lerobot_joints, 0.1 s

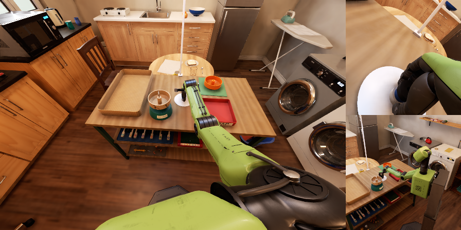R joints 47 9 49 -59 10, 724 -267 23, 1 0 -100, 97 -26 0, 34, tips 15 22 124, 24 71 125, 6 70 126, -10 43 56. Torso joints 704. Base. Head -15 52. Camera 123 -20 632, 60 -16 -79, -26 -97 0
{"j1.pos": 46.8, "j2.pos": 8.9, "j3.pos": 48.5, "j4.pos": -58.9, "j5.pos": 10.4, "grip.pos": 35, "thumb_x.pos": 15.4, "thumb_y.pos": 21.5, "thumb_z.pos": 124.5, "index_x.pos": 24.4, "index_y.pos": 70.9, "index_z.pos": 125.1, "middle_x.pos": 6.3, "middle_y.pos": 70.1, "middle_z.pos": 125.6, "ring_x.pos": -9.9, "ring_y.pos": 42.7, "ring_z.pos": 55.7, "t1.pos": 703.6, "forward.pos": 0.0, "left.pos": 0.0, "turn_left.pos": 0.0, "pan.pos": -14.9, "tilt.pos": 51.9}

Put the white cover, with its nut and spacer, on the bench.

{"j1.pos": 47.0, "j2.pos": 9.0, "j3.pos": 51.7, "j4.pos": -62.3, "j5.pos": 10.3, "grip.pos": 54, "thumb_x.pos": 15.4, "thumb_y.pos": 11.5, "thumb_z.pos": 124.5, "index_x.pos": 24.4, "index_y.pos": 80.9, "index_z.pos": 125.1, "middle_x.pos": 6.3, "middle_y.pos": 81.1, "middle_z.pos": 125.6, "ring_x.pos": -9.9, "ring_y.pos": 41.7, "ring_z.pos": 60.7, "t1.pos": 703.7, "forward.pos": -0.1, "left.pos": 0.0, "turn_left.pos": 0.0, "pan.pos": -14.8, "tilt.pos": 51.8}
